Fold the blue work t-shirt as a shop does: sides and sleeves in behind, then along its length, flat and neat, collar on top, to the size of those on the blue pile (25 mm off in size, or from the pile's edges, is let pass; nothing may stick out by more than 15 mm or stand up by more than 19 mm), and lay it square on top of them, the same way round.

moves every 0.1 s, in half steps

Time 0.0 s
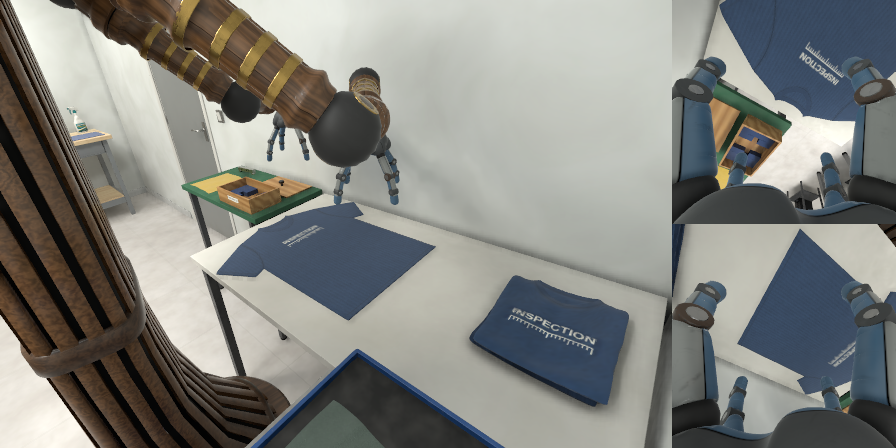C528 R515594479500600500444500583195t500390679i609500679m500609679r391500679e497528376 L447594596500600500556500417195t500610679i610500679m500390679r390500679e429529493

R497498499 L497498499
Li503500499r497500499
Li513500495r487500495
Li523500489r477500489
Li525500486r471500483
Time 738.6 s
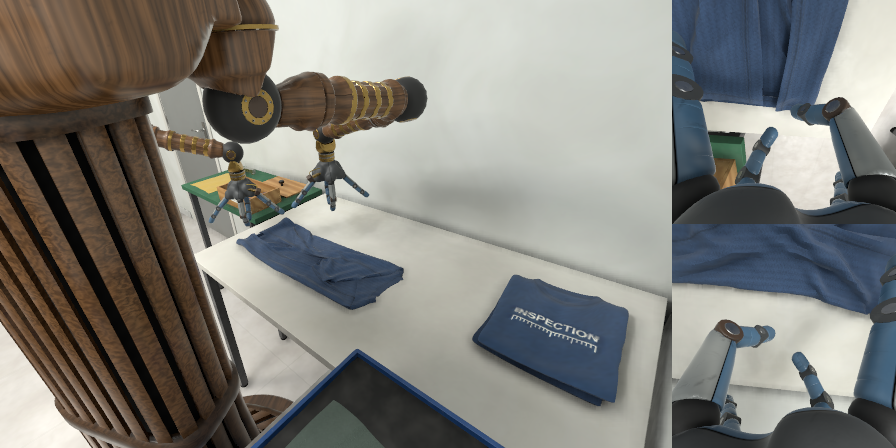C528 R483637554500600500483500598042t500469679i646500658m500531679r355500659e539533471 L396651559501600498508498400035t500528678i644500659m500473678r354500657e299544535

L528504521504528498500e537496517
L528506521504528498500
L528506521502528499500
L526508520502528499500
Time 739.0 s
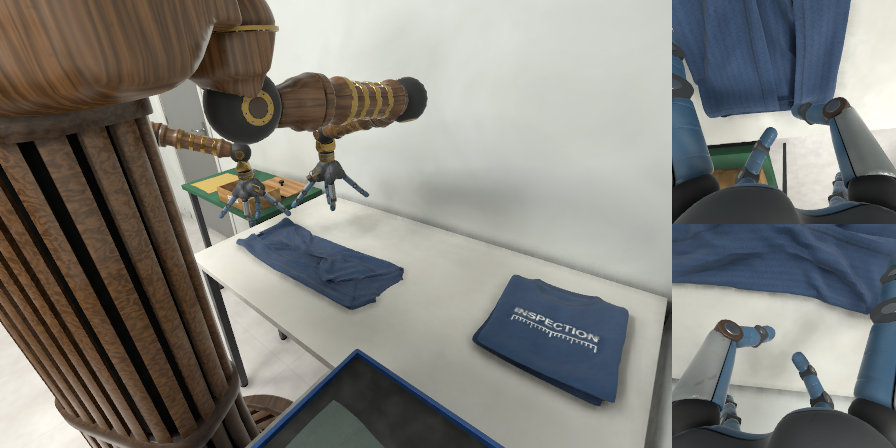C528 R483637553500600500483500598042t500469679i646500658m500531679r355500659e539533471 L402653564501600499487499401037t500528679i646500657m500472679r354500657e307543538

L525512518501526497500
L524514516501526497500
L524520516501526497500e534508508
L524526516501524497500
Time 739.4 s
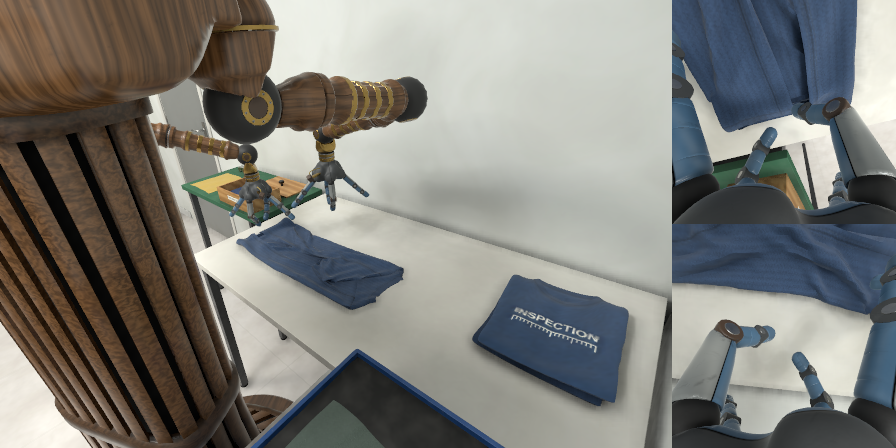C528 R483637553500600500483500598042t500469679i646500658m500531679r355500659e539533471 L408657568502600499467500406037t500528679i646500657m500472679r354500657e313545540

L516530513501520497500
L512532508501516497500
L506528504502510499500
L502526499500506500500
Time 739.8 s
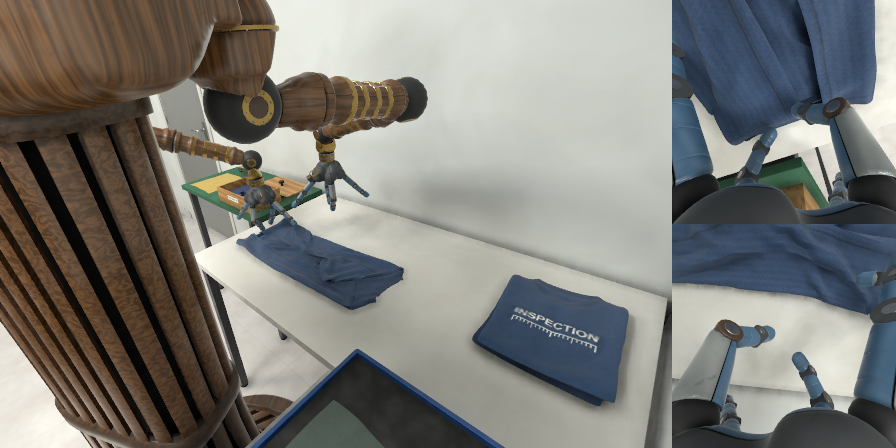C528 R483637553500600500483500598042t500469679i646500658m500531679r355500659e539533471 L410663570503600499457500410037t500528679i646500657m500472679r354500657e318549540

L499524498
L499522498
L498520496
L499516498e511506500
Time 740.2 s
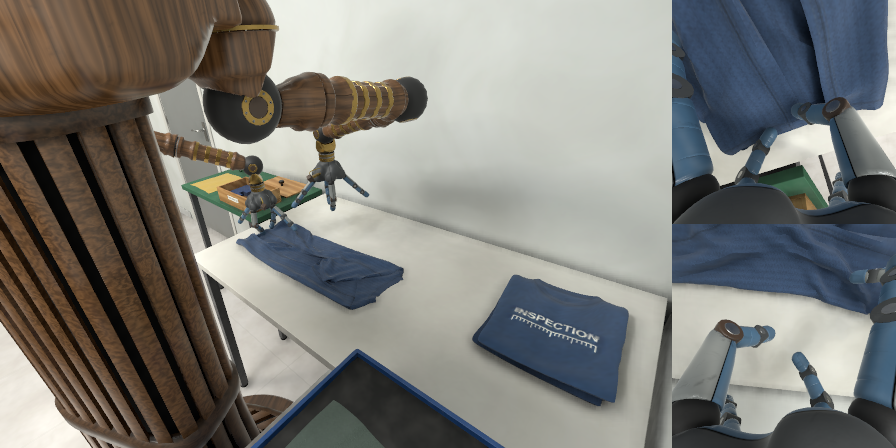C528 R483637553500600500483500598042t500469679i646500658m500531679r355500659e539533471 L410669570503600498456500410037t500528679i646500657m500472679r354500657e319553539

Le512502502
L499500498
R499500498
hold
Lt500497500m500502501
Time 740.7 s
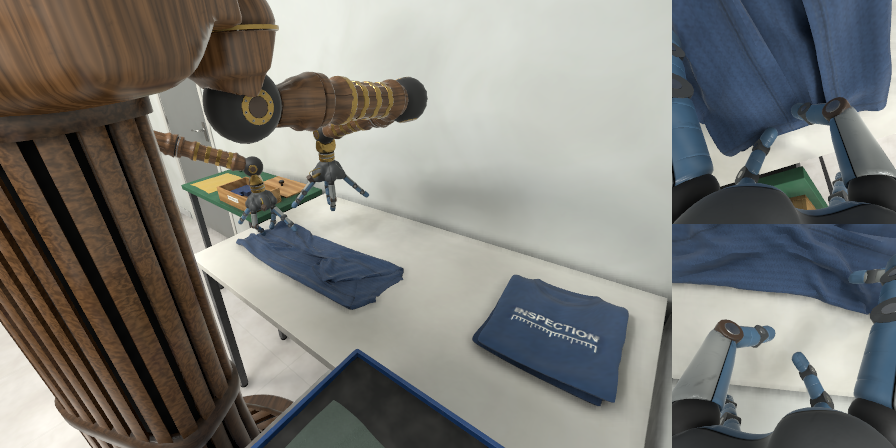C528 R483638553500600500483500598042t500469679i646500658m500531679r355500659e539534471 L410669570503600498456500410036t500528679i646500657m500472679r354500657e319552539

Lt500495500m500504500
Lt500495500m500505500
Lt500495500m500505500
Lt500495500m500505500
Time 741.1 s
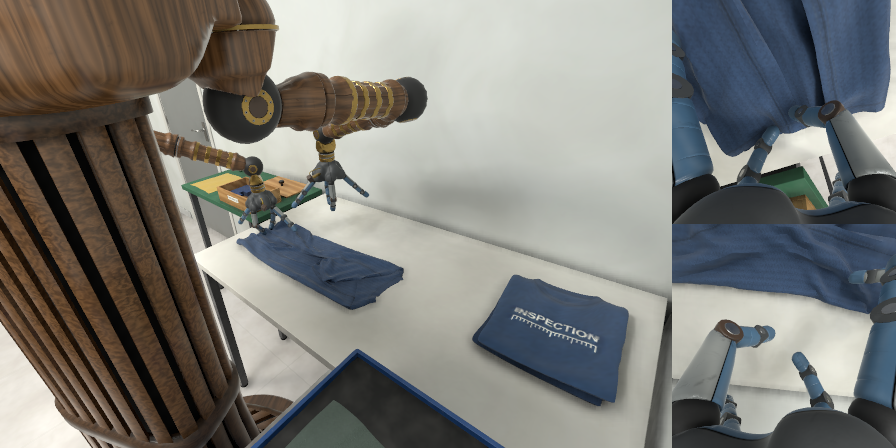C528 R483638553500600500483500598042t500469679i646500658m500531679r355500659e539534471 L410669570503600498456500410025t500522679i646500657m500477679r354500657e319552539

Lt500495500m500505500
Lt500495500m500505500
Lt500494500m500505500
Lt500494500m500505500
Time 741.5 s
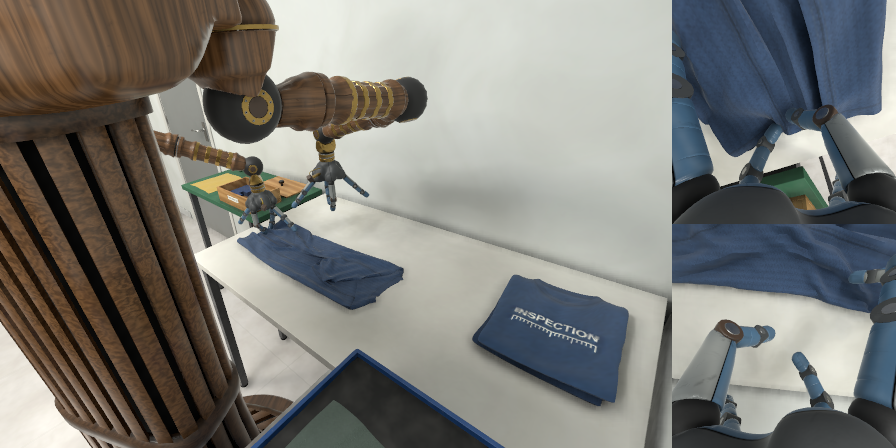C528 R483638553500600500483500598042t500469679i646500658m500531679r355500659e539533471 L410669570503600498456500410014t500516679i646500657m500483679r354500657e319552539

Lt500494500m500505500
Lt500494499m500505500
Lt500494499m500505500
Lt500494499m500506499
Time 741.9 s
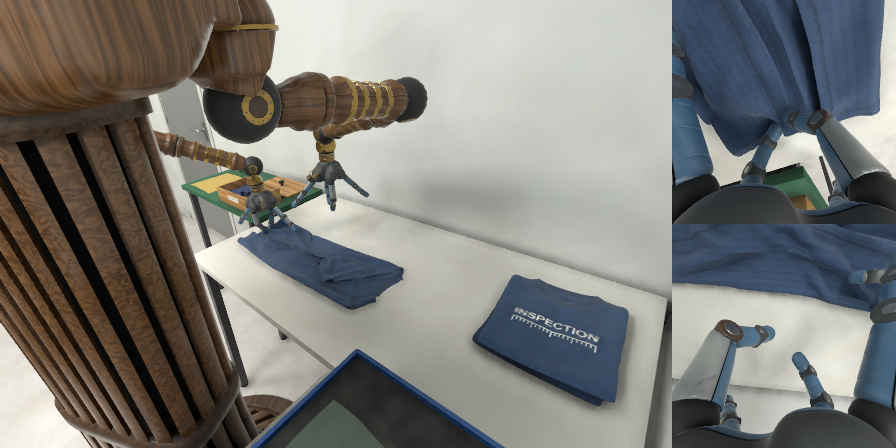C528 R483638553500600500483500598042t500469679i646500658m500531679r355500659e539533471 L410669570503600498456500410004t500511680i646500657m500487680r354500657e319552539

Lt500494499m500506499
Lt500494496i499500501m500509495r501500501
Lt500484490i494500505m500522486r504500504
Lt500476484i493500506m499533477r508500506
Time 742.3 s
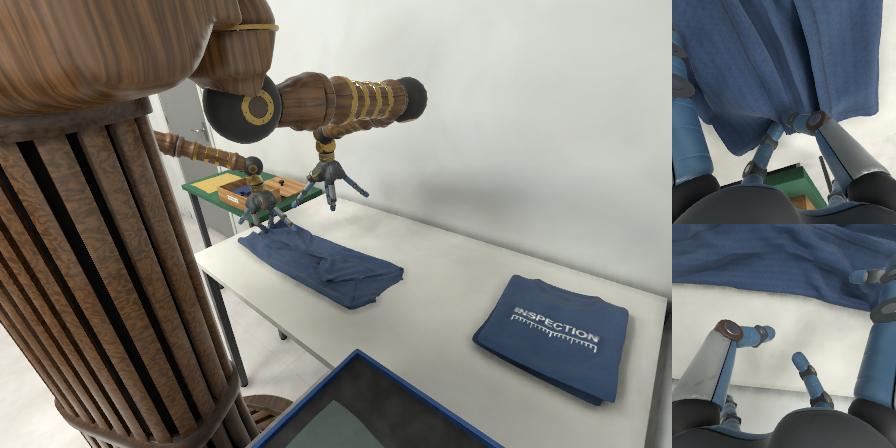C528 R483638553500600500483500598042t500469679i646500658m500531679r355500659e539534471 L410669570503600498456500410001t500510680i645500658m501489679r355500658e319552539

Lt500474483i492500506m499535475r508500507
Li492500506r508500506
Li492500506r508500506
Li492500505r508500506
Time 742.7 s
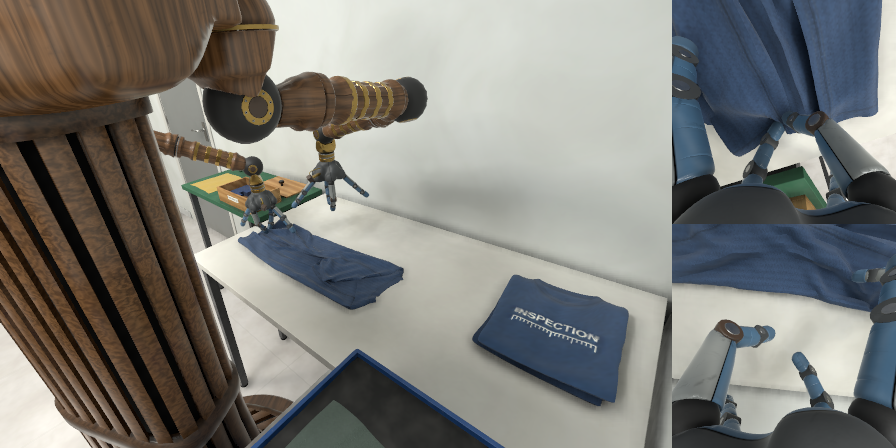C528 R483638553500600500483500598042t500469679i646500658m500531679r355500659e539534471 L410669570503600498456500410000t500510680i635500666m501490679r365500666e319552539

Li492500505r508500505
L499500498i492500505r508500505
Li492500505r505500503
Li491500505r506500503
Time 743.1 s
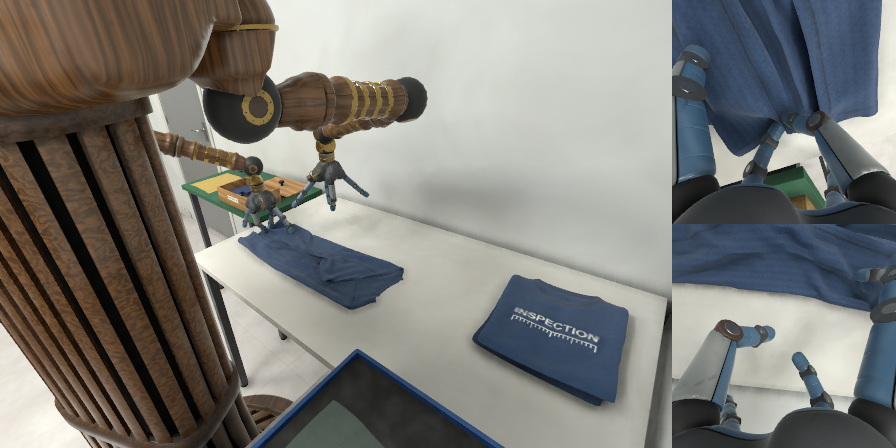C528 R483638553500600500483500598042t500469679i646500658m500531679r355500659e539534471 L410669570503600498456500410000t500510680i625500673m501490679r374500672e319552539

Li491500504
Li492500504r505500502
Lr505500502
Lr505500502
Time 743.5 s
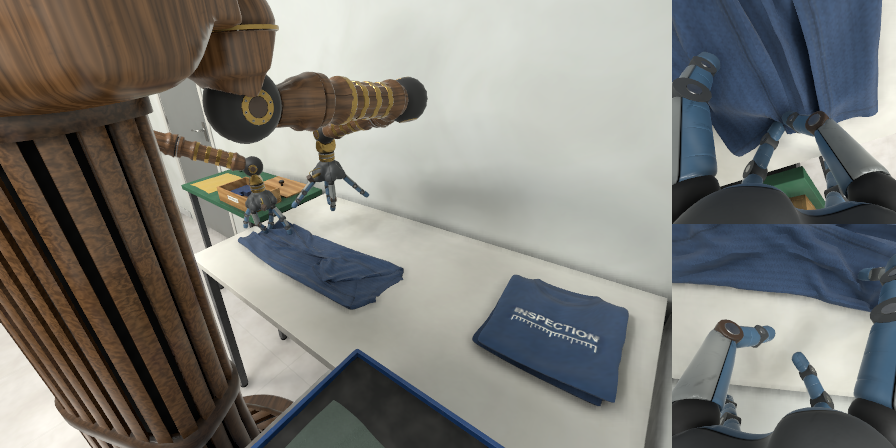C528 R483638553500600500483500598042t500469679i646500658m500531679r355500659e539533471 L410669570503600498456500410000t500510680i616500677m501490679r381500676e319552539

Lr505500502
hold
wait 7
L500494500
L500486500
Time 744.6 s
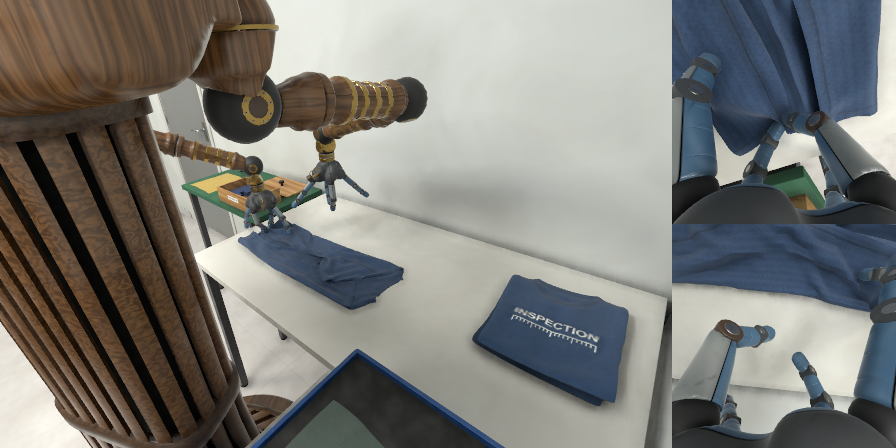C528 R483638553500600500483500598042t500469679i646500658m500531679r355500659e539534471 L410668571503600498456500410000t500510680i615500677m501490679r384500677e319552540

L501480502
L501476502
L503474501500502500500
L502476499
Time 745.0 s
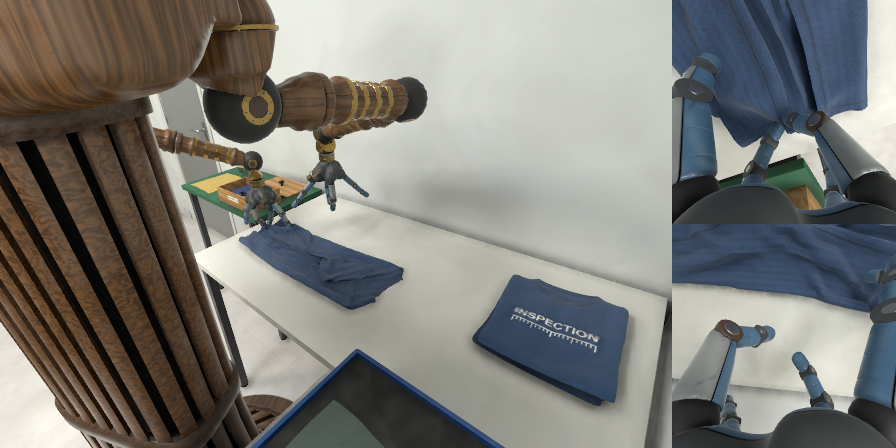C528 R483638553500600500483500598042t500469679i646500658m500531679r355500659e539533471 L411664571503600498456500410000t500510680i615500677m501490679r384500677e319550540

L502480499
L501484502
L500490500
hold
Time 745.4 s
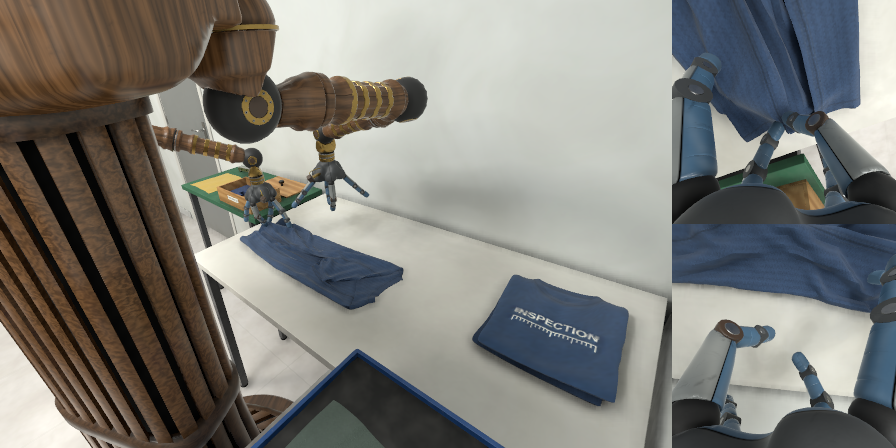C528 R483638554500600500483500598042t500469679i646500658m500531679r355500659e539533471 L411661571503600498456500410000t500510680i615500677m501490679r384500677e318548540

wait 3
L499504498
L497510497e509504501
L497516497
L497520497
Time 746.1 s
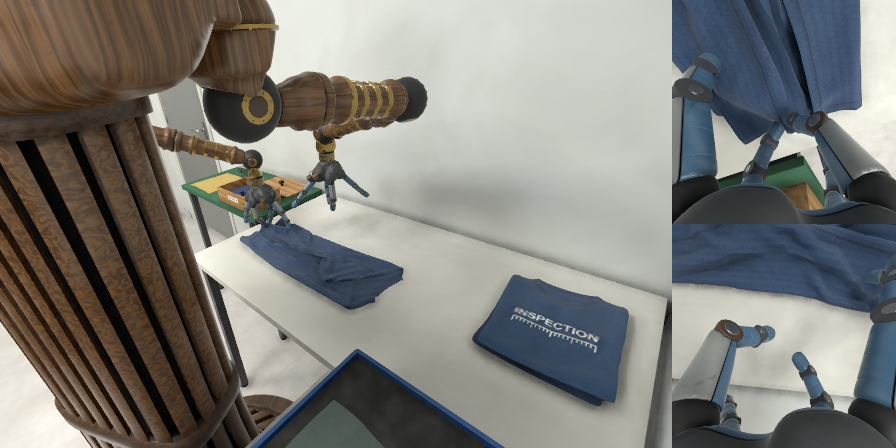C528 R483637554500600500483500598042t500469679i646500658m500531679r355500659e539533471 L410663571503600498456500410000t500510680i615500677m501490679r384500677e319549540

L496522495
L496520495
L496516495
L497512497
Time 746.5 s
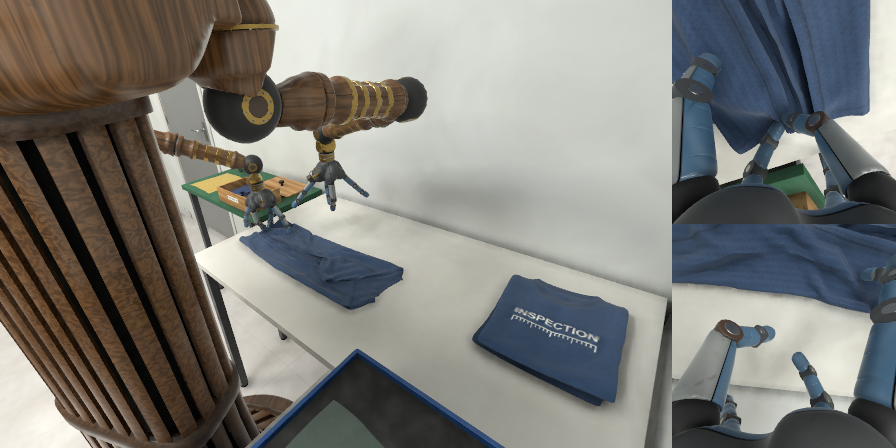C528 R483638554500600500483500598042t500469679i646500658m500531679r355500659e539533471 L410668571503600498456500410000t500510680i615500677m501490679r384500677e319552539

L497506499
hold
hold
Lt500479485i503500498m499529478r497500499
Lt500497494i515500492m499509490r486500493
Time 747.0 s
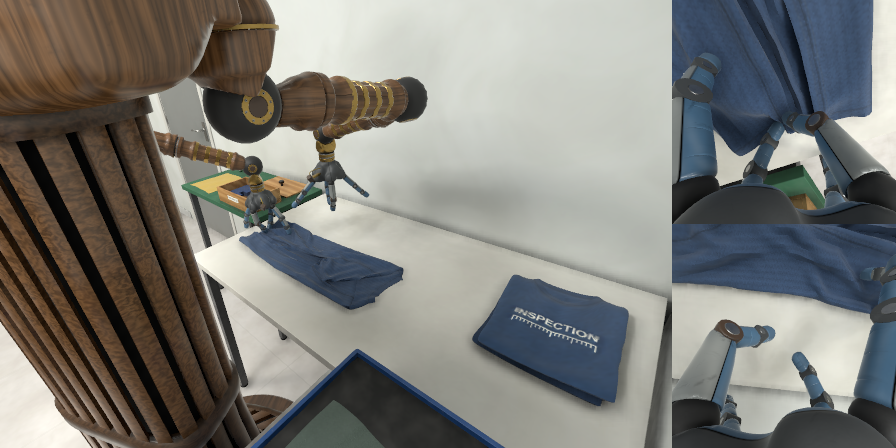C528 R483638553500600500483500598042t500469679i646500658m500531679r355500659e539533471 L409669571503600498456500410000t500510680i615500677m501490679r384500677e319553539

Lt500517498i522500488m499483499r479500488
Lt500524501i520500488m499475501r474500483
Lt500524501i516500489m500472503r482500487
Lt500513501i507500494m500483502r489500491
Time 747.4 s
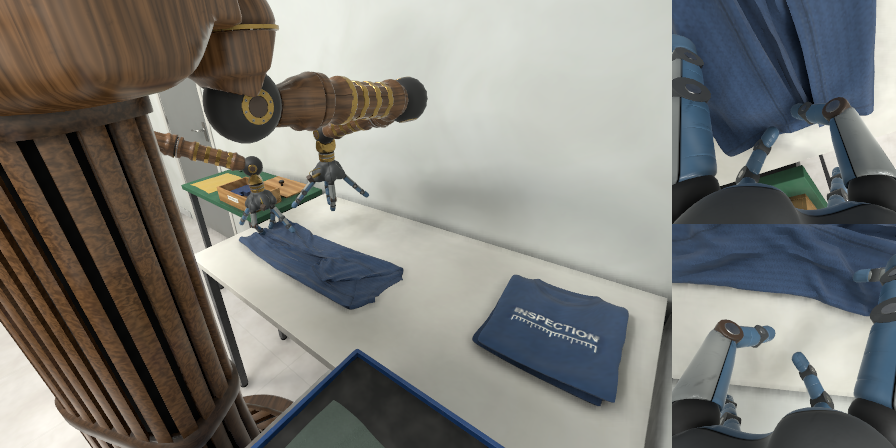C528 R483638554500600500483500598042t500469679i646500658m500531679r355500659e539533471 L409669571503600498456500410041t500531679i637500665m500471678r358500661e319553539

Lt500504500
Li505500496m500497501
L499500498i506500494m500499500
Lt500496499i505500496m500505499r502500502
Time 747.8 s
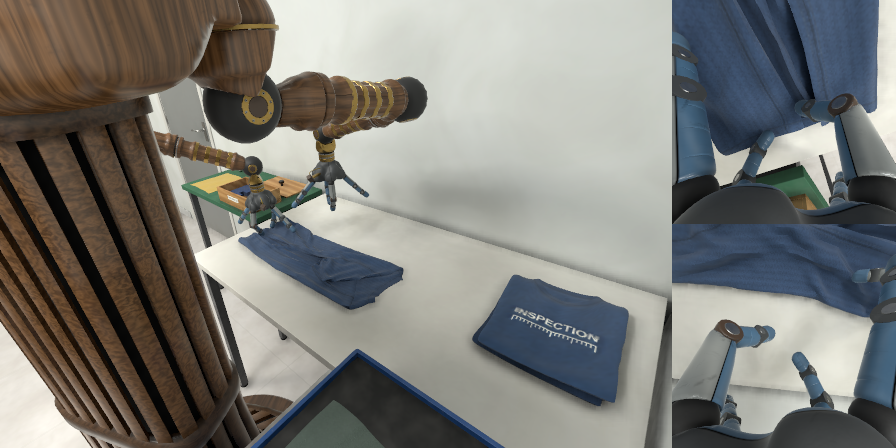C528 R483638553500600500483500598042t500469679i646500658m500531679r355500659e539533471 L409669571503600498456500410051t500535679i641500662m500464678r354500657e319553539

Lt500493497i499500500m500510496r507500506
Lt500493497i495500504m500511496
Li492500506m500507498r508500506
Lt500500501i495500504m500500501r508500506
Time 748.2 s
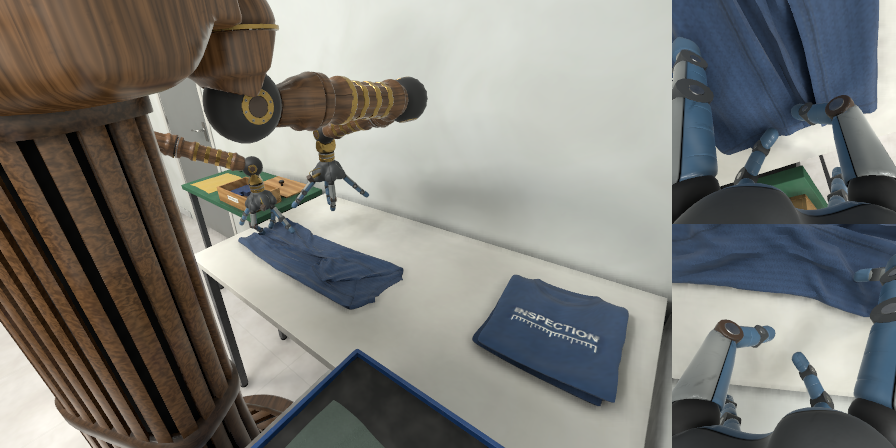C528 R483638554500600500483500598042t500469679i646500658m500531679r355500659e539533471 L409669571503600498456500410034t500528676i633500669m500474675r362500664e319553539

Li499500500m500497502r508500506
Lt500502502i504500497m500496502r508500505
Li506500495r504500502
Li509500493m500497502r499500499
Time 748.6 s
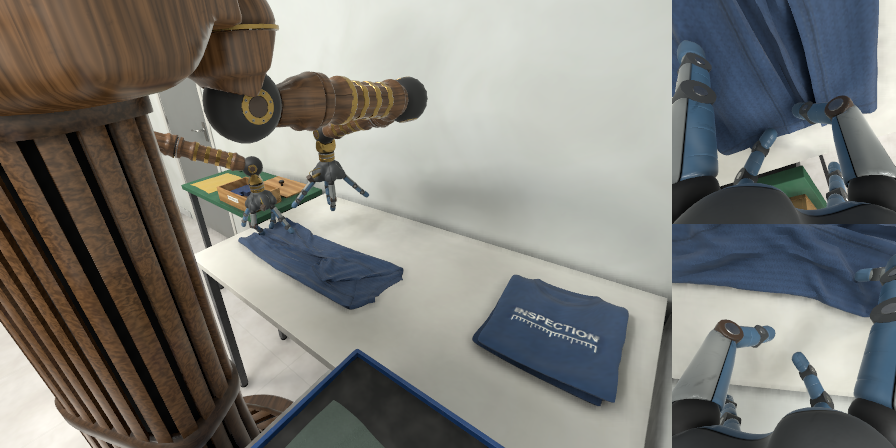C528 R483638553500600500483500598042t500469679i646500658m500531679r355500659e539533471 L409669571503600498456500410039t500530678i631500669m500471677r370500669e319553539

Li509500493r494500496
L499500498i510500492r492500495
Li509500493r493500495
Lr494500496
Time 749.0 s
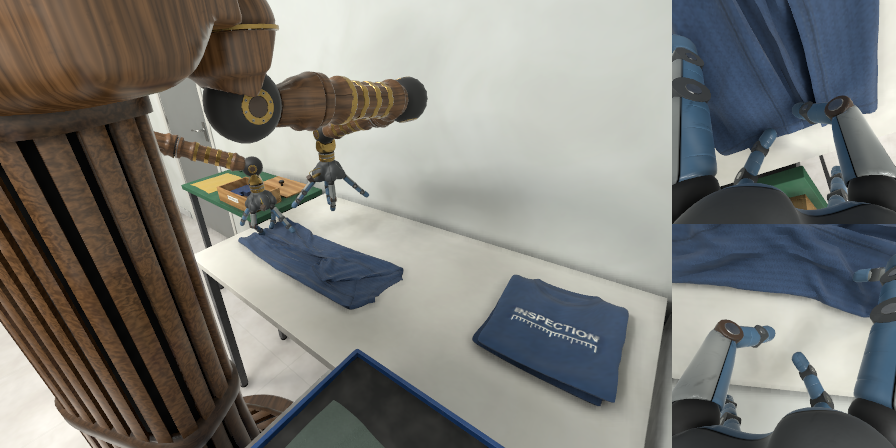C528 R483638553500600500483500598042t500469679i646500658m500531679r355500659e539533471 L409669571503600498456500410041t500530678i638500664m500470678r362500664e319553539

Li506500495r496500497
Li504500496r497500497
Lr497500497
hold
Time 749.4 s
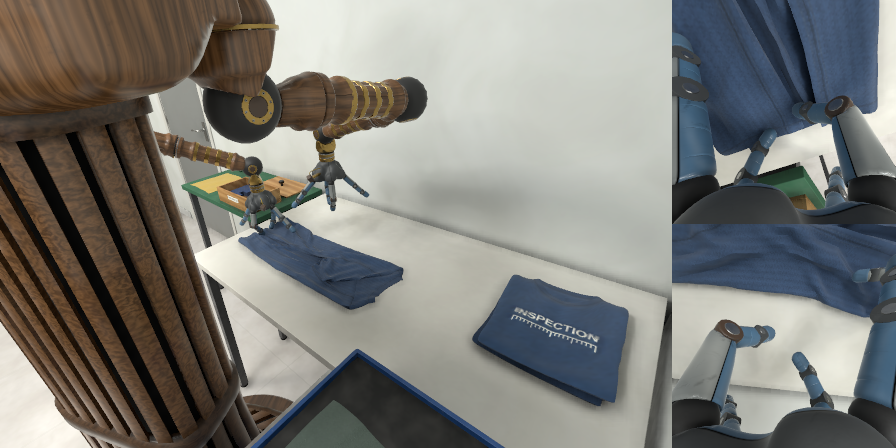C528 R483638553500600500483500598042t500469679i646500658m500531679r355500659e539533471 L409669571503600498456500410041t500530678i639500663m500470678r361500664e319553539

Li504500496m500498501
hold
Li506500495
L499496498
L499490498
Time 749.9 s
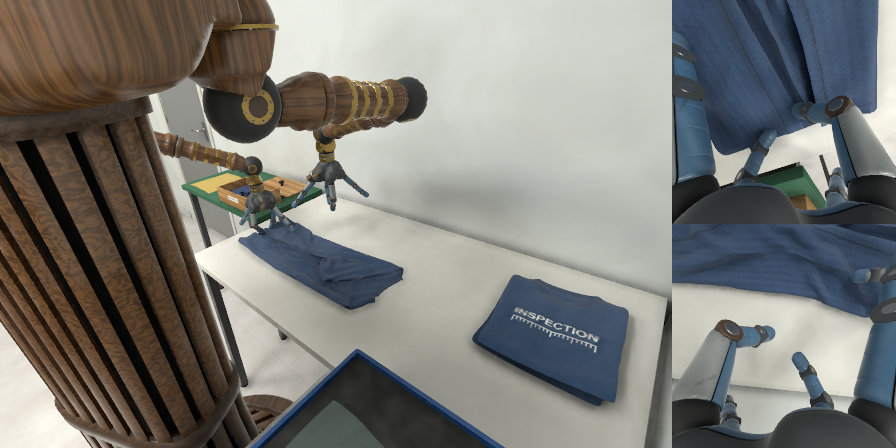C528 R483638553500600500483500598042t500469679i646500658m500531679r355500659e539533471 L409669571503600498456500410041t500530678i642500661m500470678r360500663e319553539

L499484498500498500500
L499480498
L498478496500496500500t500505501i502500498m500497500r495500496e502486506
L498476496500496500500
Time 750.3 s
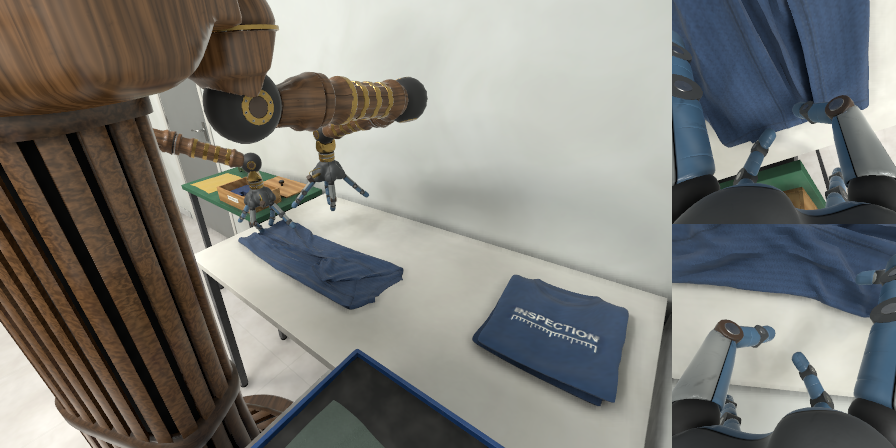C528 R483638553500600500483500598042t500469679i646500658m500531679r355500659e539534471 L409665571503600498458500409045t500532679i645500659m500467679r359500662e318550540

L498476496500496500500
L498476496500494500500t500501500r496500496
L496476495500490500500i503500497
L492476492500488500500r497500497
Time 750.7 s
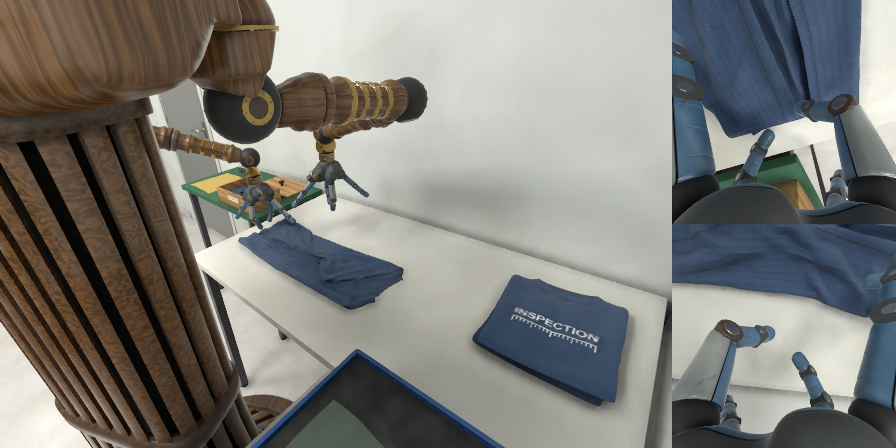C528 R483638554500600500483500598042t500469679i646500658m500531679r355500659e539534471 L409660570503600499463500407049t500535679i644500660m500466679r358500661e316547540

L488478488500486500500r495500496
L484478483499484503500r497500497
L481478480499480503500r497500497
L477480475498478501500e479490496
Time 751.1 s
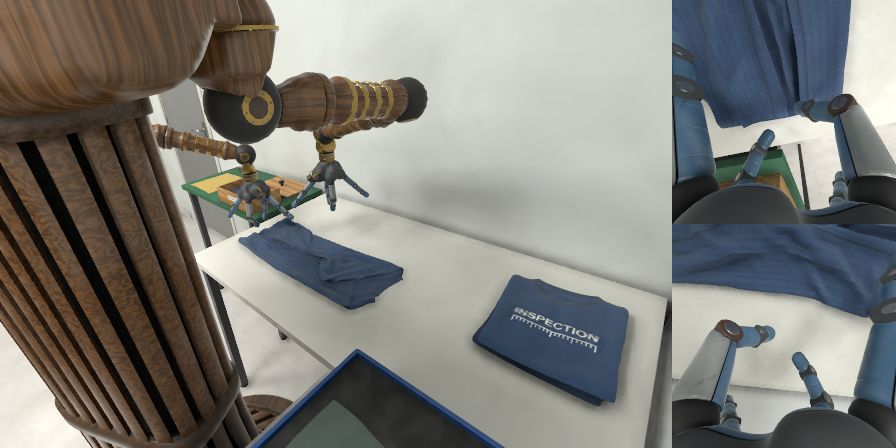C528 R483638554500600500483500598042t500469679i646500658m500531679r355500659e539534471 L405655567503600499476500403049t500535679i644500660m500466679r354500658e311546539

L473482472498476501500
L471482471499474503500
L470486469499472503500
L468488470496472502500
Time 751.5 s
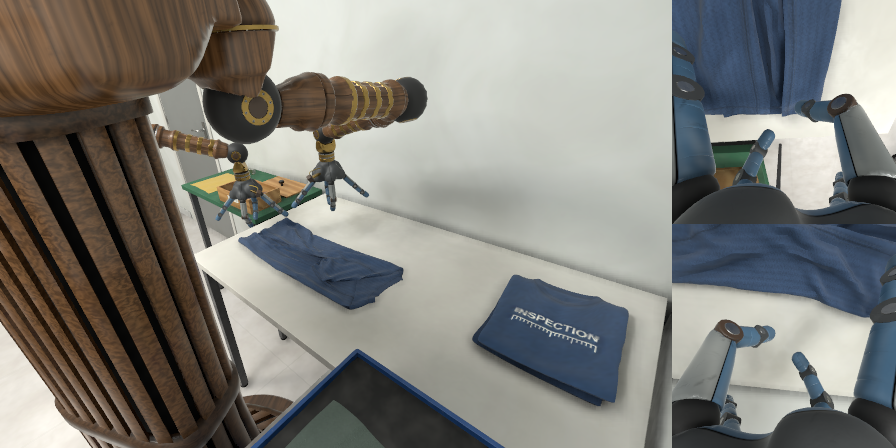C528 R483638553500600500483500598042t500469679i646500658m500531679r355500659e539534471 L398652561502600499497499400049t500535679i644500660m500466679r354500657e304544537

L470490469496474502500
L472490470499476503500e476498490
L474492474499478503500e482496492
L477494477496482502500e484502492
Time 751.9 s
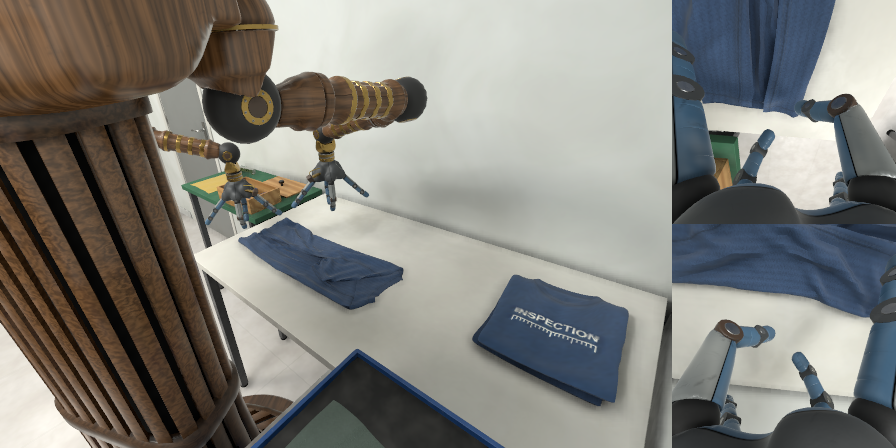C528 R483637553500600500483500598042t500469679i646500658m500531679r355500659e539534471 L392650555501600498515497401049t500535679i644500660m500466679r354500657e297543534

L484496483498486501500e489504494
hold
hold
hold
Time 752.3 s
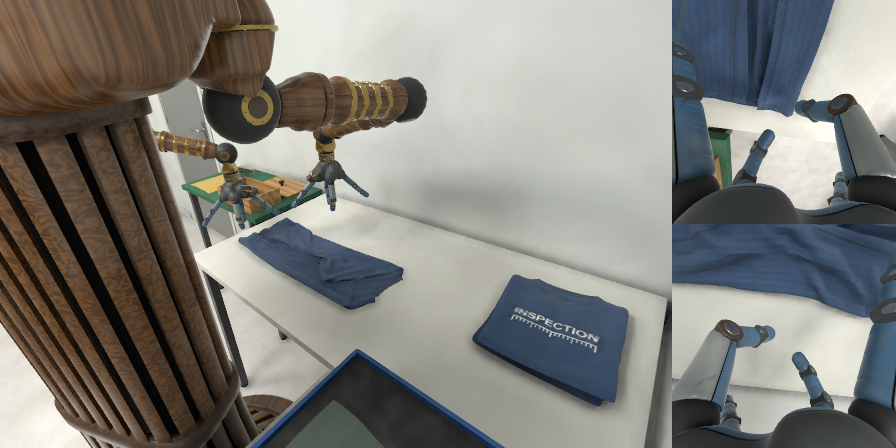C528 R483638554500600500483500598042t500469679i646500658m500531679r355500659e539534471 L391650554501600497519497402049t500535679i644500660m500466679r354500657e295543533

hold
L498504501498498501500t500497500i502500498m500502500
L497512503497496499500t500496498m500505498r501500501
L498520505497494499500t500498500m500502500r500500501
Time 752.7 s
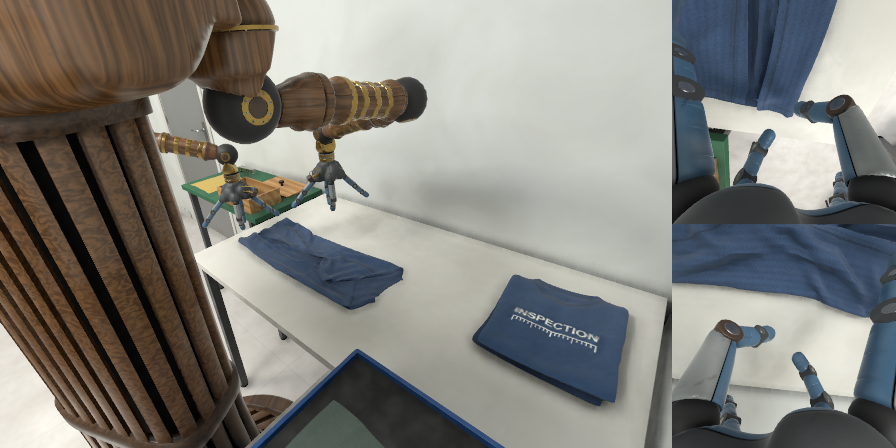C528 R483638554500600500483500598042t500469679i646500658m500531679r355500659e539534471 L390652554501600496521496402044t500532678i643500660m500468678r354500658e295545533

L496524506497492499500t500497499i502500498m500505498r501500501
L496526506497490499500t500493498i499500501m500510496r506500505
L498528505497492499500t500499500i503500497m500501500r501500500
L498530505497494499500t500503501i505500496m500496502r496500496e513522499
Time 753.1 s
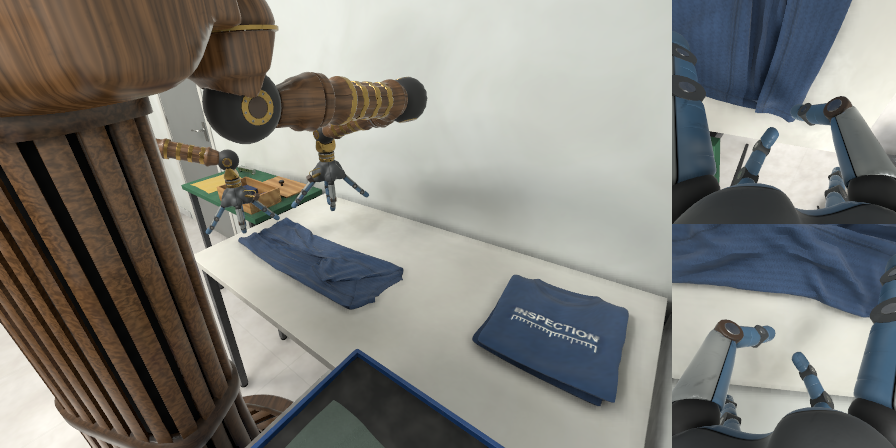C528 R483638554500600500483500598042t500469679i646500658m500531679r355500659e539534471 L390659556502600493527493404035t500528677i642500661m500474676r361500664e295549532

L499530503500496500500r497500497e513516501
L500530500500498500500e511516500
L499530498i501500499r497500497
L499528498r497500497
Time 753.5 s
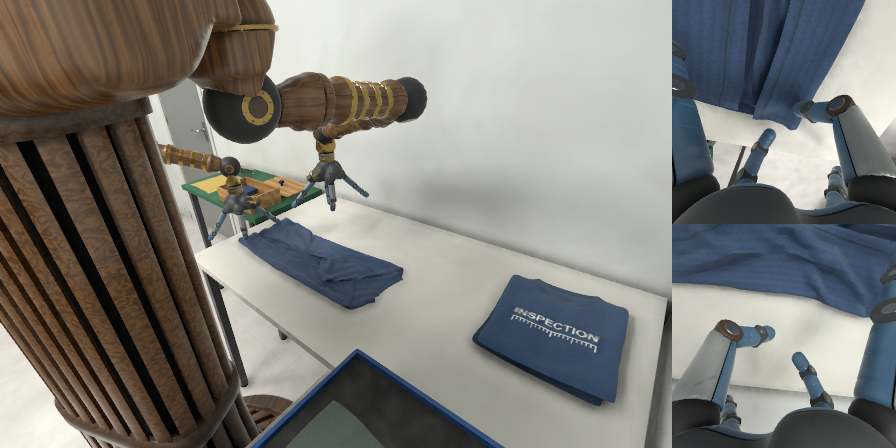C528 R483638554500600500483500598042t500469679i646500658m500531679r355500659e539534471 L390665557502600492529492405044t500532679i646500657m500468679r362500665e297553532

L499524498r495500496
L499520498
L501516497r495500496
L501508497r495500496
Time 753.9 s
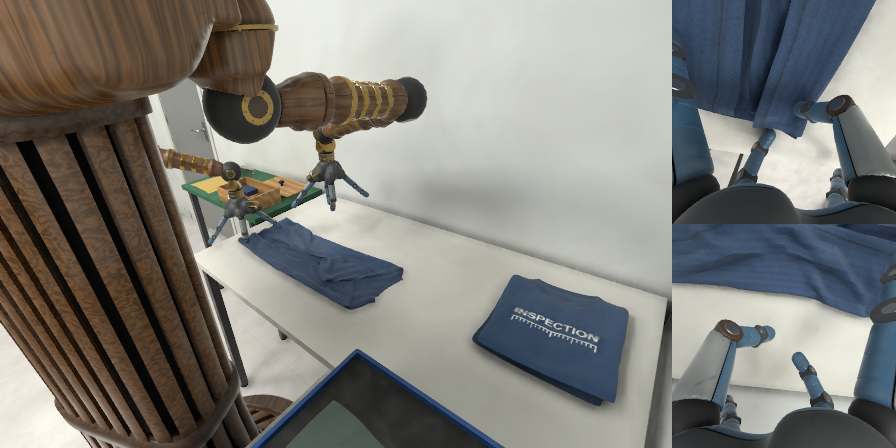C528 R483637554500600500483500598042t500469679i646500658m500531679r355500659e539534471 L390670557502600492529492405044t500532679i646500658m500468678r358500662e298556531

Lr496500496
hold
Lr496500496
Lt500500501r497500497
Lt500496501m500503501r496500496
L500502496
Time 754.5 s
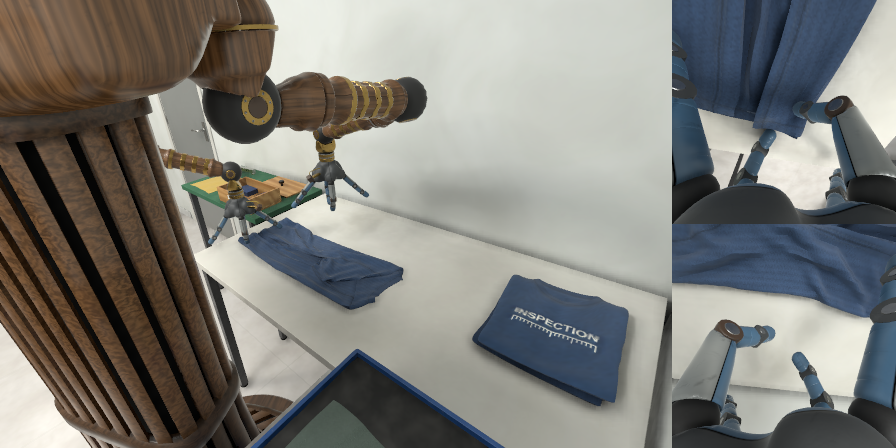C528 R483638553500600500483500598042t500469679i646500658m500531679r355500659e539534471 L390670557502600493529492405041t500530679i646500658m500470679r359500662e298556531

L500502494t500494500m500504501
L500502494497500499500t500494499m500505500
L500502494t500494499m500505500
L501502493t500494500m500505500
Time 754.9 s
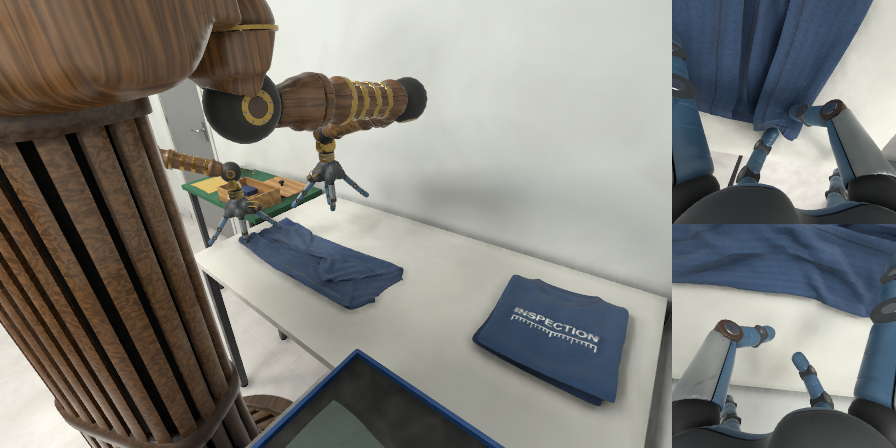C528 R483638554500600500483500598042t500469679i646500658m500531679r355500659e539534471 L390670556503600492529491405028t500524679i646500658m500476678r359500662e298557531

L501500493m500504500
L501500493498500501500t500495500m500504500
L500502494t500495500m500505500
L500502494499500498500t500495500m500505500
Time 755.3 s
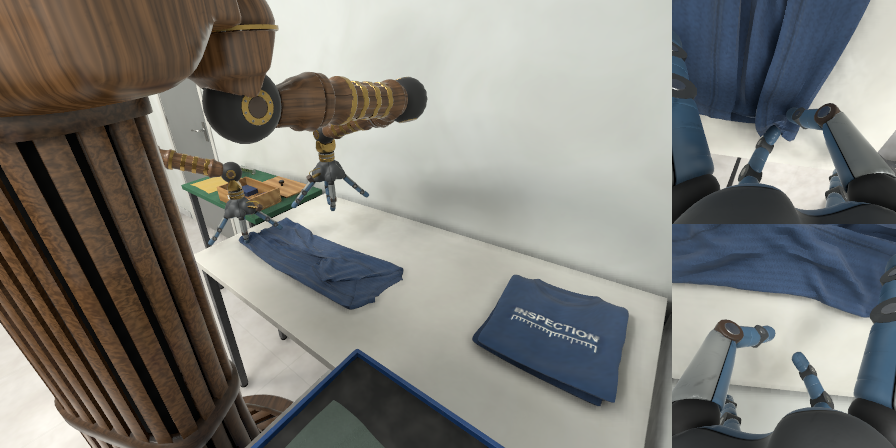C528 R483638553500600500483500598042t500469679i646500658m500531679r355500659e539534471 L390670555503600490529490405018t500518679i646500658m500480679r359500662e298557531

L500500494t500495500m500505500
L500500494500500500500t500495500m500505500
L501502493498500501500t500495500m500505500
Lt500495500m500506500
